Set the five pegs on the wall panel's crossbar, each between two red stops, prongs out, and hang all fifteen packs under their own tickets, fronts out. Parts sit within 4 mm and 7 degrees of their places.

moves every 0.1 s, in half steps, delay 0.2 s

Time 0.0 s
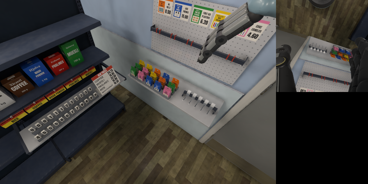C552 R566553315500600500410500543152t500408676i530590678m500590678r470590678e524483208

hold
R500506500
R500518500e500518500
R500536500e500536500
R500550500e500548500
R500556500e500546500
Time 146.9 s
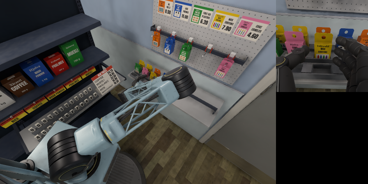C552 R517695436566513574575500433063t500456676i530542678m500542678r470542678e541604342

hold
hold
R509504509
R518510518501502502500
R525510523
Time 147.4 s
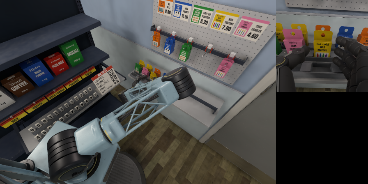C552 R517696436566514574575500433063t500456676i530542678m500542678r470542678e541605342

R523506524
R520502521
R516502519
R510500511498500501500
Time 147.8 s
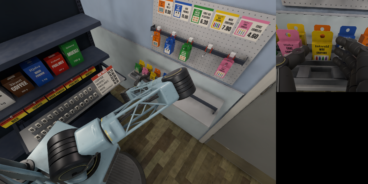C552 R522697440567514573574501433063t500456676i530542678m500542678r470542678e541606342

hold
hold
Rt500502500i500498500m500498500r500499500
Rt500505500i500495500m500495500r500495500
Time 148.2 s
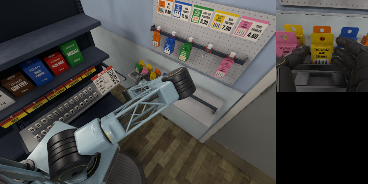C552 R524697443567514573574501432063t500456676i530542678m500542678r470542678e541605342

R501500502
Rt500505500i500496500m500495500r500495500
Rm500499500r500499500
Rt500506499i500497500m500497500r500498500
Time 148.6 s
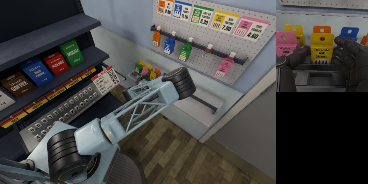C552 R524697443567515573574501433055t500459676i530538678m500538678r470538678e541605342

Rt500508498i500496499m500497499r500497499
Rm500496499
Ri500495499m500495499r500495499
Rt500506499i500496499
hold
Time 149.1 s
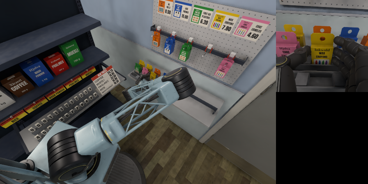C552 R524697443567515573574501433052t500462675i530536678m500537678r470537678e541605342

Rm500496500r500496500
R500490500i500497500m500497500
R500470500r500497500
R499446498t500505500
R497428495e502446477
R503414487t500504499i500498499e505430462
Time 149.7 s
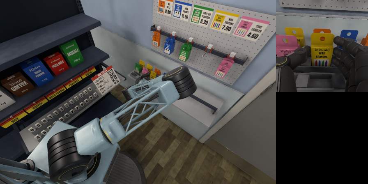C552 R524694443567514573574501433052t500462675i530536678m500537678r470537678e541603341

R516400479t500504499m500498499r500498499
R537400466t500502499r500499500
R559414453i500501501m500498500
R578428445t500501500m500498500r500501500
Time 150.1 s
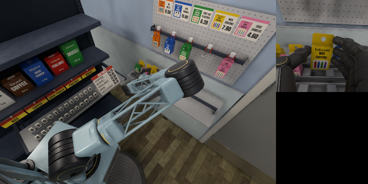C552 R526676440567515573574501433052t500462676i530534677m500538678r470536678e542590334

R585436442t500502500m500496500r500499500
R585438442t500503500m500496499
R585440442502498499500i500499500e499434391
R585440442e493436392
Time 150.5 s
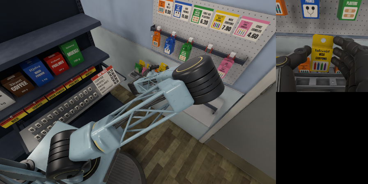C552 R541662429567515573574501433053t500461676i530535678m500538678r470536678e543572316

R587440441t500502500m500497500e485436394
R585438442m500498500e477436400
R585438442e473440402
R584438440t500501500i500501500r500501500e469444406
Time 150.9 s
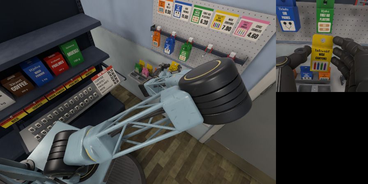C552 R557650417566514574574501433053t500461676i530535678m500538678r470536678e541558294

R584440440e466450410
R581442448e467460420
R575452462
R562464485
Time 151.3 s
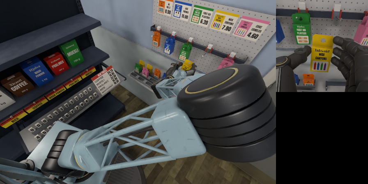C552 R574638405566514574574501433053t500461676i530535678m500538678r470537678e535547275

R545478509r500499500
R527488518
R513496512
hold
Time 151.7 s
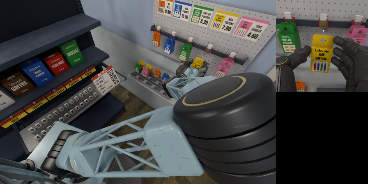C552 R586631402566514574574501433053t500461676i530535678m500538678r470537678e531543267

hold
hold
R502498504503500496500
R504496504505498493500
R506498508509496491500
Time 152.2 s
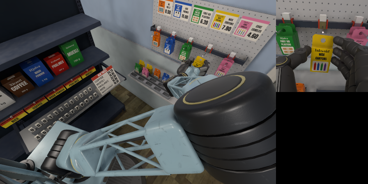C552 R587631403566514574574501433053t500461676i530535678m500538678r470536678e531543268

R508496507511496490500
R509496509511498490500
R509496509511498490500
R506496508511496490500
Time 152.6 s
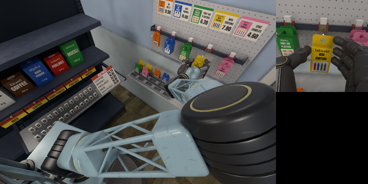C552 R588630404565507575576500435053t500461676i530535678m500538678r470536678e535548267

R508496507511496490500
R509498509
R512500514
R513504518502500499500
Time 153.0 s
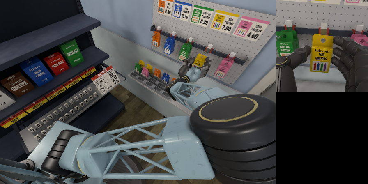C552 R589629406564497577577499436053t500461676i530535678m500538678r470536678e540555266

R517506521
R525508528
R532504538
R538500544
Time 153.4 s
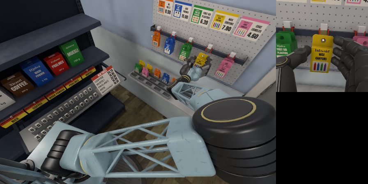C552 R592630409564495577577499436053t500461676i530535678m500538678r470536678e543559269

R538502544
R527506531
R514510515t500501500m500499500
R504508504
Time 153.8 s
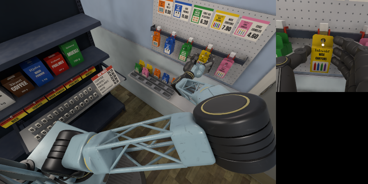C552 R600630418564495577577499436053t500461676i530535678m500538678r470536678e545563274

R501504502t500499500m500501500r500501500
Ri500501500
Rt500499500i500502500m500501500r500502500
Rt500498500m500502500
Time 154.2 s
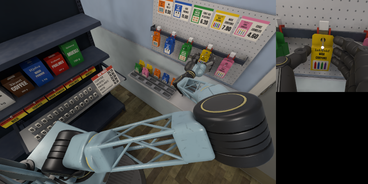C552 R602632420564495577577499436054t500461676i530535678m500538678r470536678e546565276

Rt500496500i500504500m500504500r500504500
Rt500495500i500505500m500504500r500504500
Ri500505500m500502500
Rt500498500
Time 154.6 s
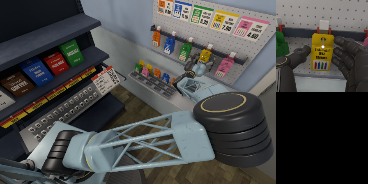C552 R602632420564495577577499436058t500459676i530537678m500540678r470538678e546565276

hold
hold
R488500486
R473500469
R453498447
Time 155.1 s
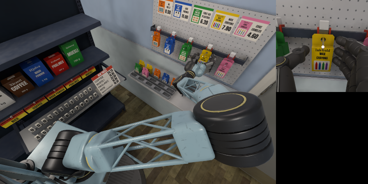C552 R602632420564495577577499436063t500456676i530542678m500542678r470541678e546565276

R440498434
R432500431e484476450
R429506439
R428518471498500501500
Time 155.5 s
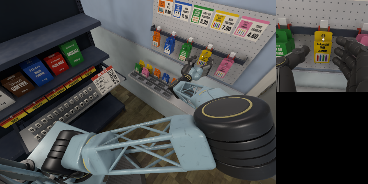C552 R593632411564495577577499436063t500456676i530542678m500542678r470541678e544560270

R424532505496500502500
R414544534496500504500
R410552543496502504500
R405552547494502505500
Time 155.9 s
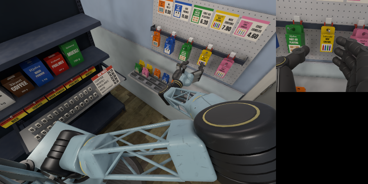C552 R579635404564497577577499436063t500456676i530542678m500542678r470541678e542558267

R403554548494502505500
R406552549494502505500
R407554547494502505500
R407552547494502505500e509552594
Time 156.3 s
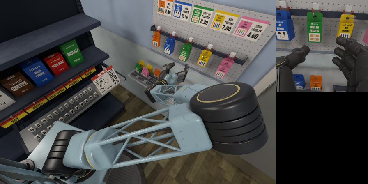C552 R561646413565502576576499435063t500456676i530542678m500542678r470541678e546564283

R405554547495502507500
R405554547494502505500
R408554548496502504500
R408554548494502505500
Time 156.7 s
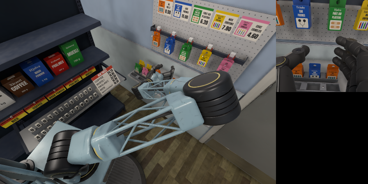C552 R542656423566507575575500434063t500456676i530542678m500542678r470541678e548574302

R412560548495502507500
R418564550496502504500
R422572550e477584597
R429576551498500501500e471588593
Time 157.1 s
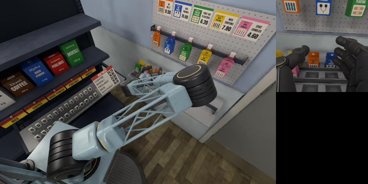C552 R524668433566512574574500433063t500456676i530542678m500542678r470541678e546586324

R434580551e467588586
R440578550
R446576545
R461556533
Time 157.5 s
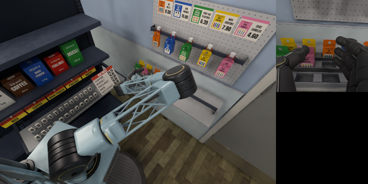C552 R510683443567514573574500433063t500456676i530542678m500542678r470541678e540603343

R473538522
R487518511
hold
hold
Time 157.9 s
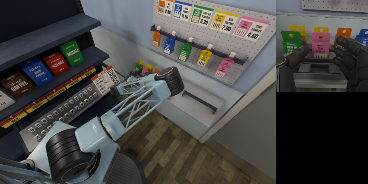C552 R501695451566514573574500433063t500456676i530542678m500542678r470541678e534615354

hold
hold
R511504508
R520508517
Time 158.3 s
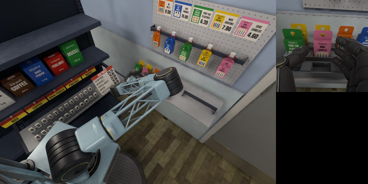C552 R501696451566514574574500433063t500456676i530542678m500542678r470541678e534616355

R526510525
R525506523
R521502521
R518500518
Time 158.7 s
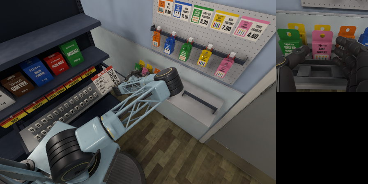C552 R505697455566514573574500433063t500456676i530542678m500542678r470541678e534616354

hold
hold
R500498500
Rt500504500i500496500m500496500r500497500
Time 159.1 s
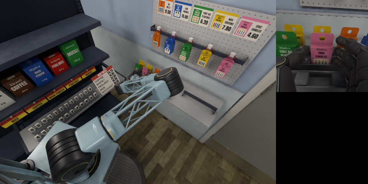C552 R507697458566514574574500433063t500456676i530542678m500542678r470541678e534616354

Rt500505500i500495500m500495500r500495500
R500500500t500505500i500495500m500495500
Rt500503499i500499499m500498499r500499500
Rt500506498i500497499m500497499r500497499
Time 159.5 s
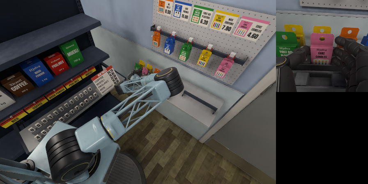C552 R507697458566514574574500433057t500459676i530539678m500539678r470539678e534615354

Rt500509498i500496499m500496499r500496499
R500500500
Ri500496500m500495500r500496500
Ri500496500r500495500
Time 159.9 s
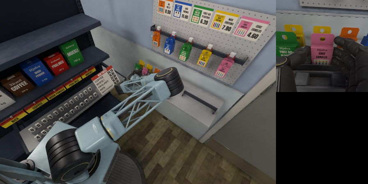C552 R507697458566514574574500433052t500462675i530537678m500537678r470537678e534615354

Rm500495499
Rt500506499m500496499r500496499
R500496500t500504499i500498499m500497499r500497499
R500480500t500504500
R500460500t500503500r500498500
R498436496t500504500i500498500e509458482
R498420492t500506499
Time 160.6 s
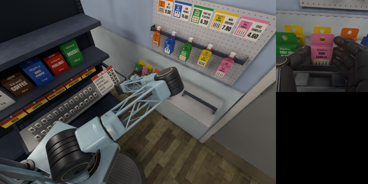C552 R508696458566514574574500433052t500461676i530536678m500537678r470537678e534614354

R513408480r500497500
R529406468
R555422450t500505499
R575440440
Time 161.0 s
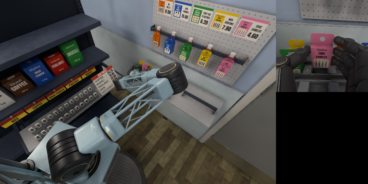C552 R508681456566514574574500433052t500461676i530536678m500536678r470537678e536604349

R589456433r500498500e544442395
R591460432t500504500m500498500e539446391
R592462429e530446391
R592462429e522444388
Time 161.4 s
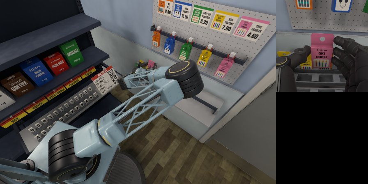C552 R521668445566514574574500433052t500461676i530536678m500537678r470537678e543589331

R590462430t500503499r500498499e517444386
R591462432i500499500m500498500
R591462432t500502499m500499500r500499499
R593462431
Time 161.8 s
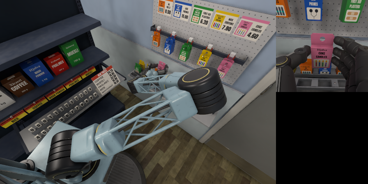C552 R539661430566514574574500433052t500461676i530537678m500537678r470537678e548578309

R592462429t500504500i500498500m500498500r500498500
R592462429t500506499i500497499m500497499r500497500
R590462430m500496499e484462392
R590462430e481466395
